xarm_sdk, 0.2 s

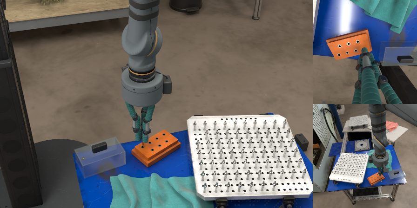R 260 -402 72, 0 1 -100, -59 -81 0, 7. Base. Camera 33 -1279 900, 23 75 -62, 96 -28 1
arm.set_servo_cartesian([259.8, -401.7, 71.8, -179.8, 0.4, -35.9])
arm.set_gripper_position(46)
base.move(0.0, 0.0, 0.0)

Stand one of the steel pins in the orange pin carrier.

arm.set_servo_cartesian([259.7, -402.7, 67.8, -179.8, 0.4, -35.9])
arm.set_gripper_position(2)
base.move(-0.2, 0.0, 0.0)
